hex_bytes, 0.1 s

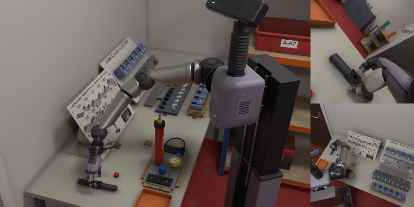R -244 1086 1127, 0 100 0, -25 0 -97, 47, tips 13 9 105, 20 68 105, 5 69 106, -8 34 55. Base. Camera 1126, 0 53 85, 100 0 0

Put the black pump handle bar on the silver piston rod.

805800834800800800783800800800800800800800800800800800800800800800
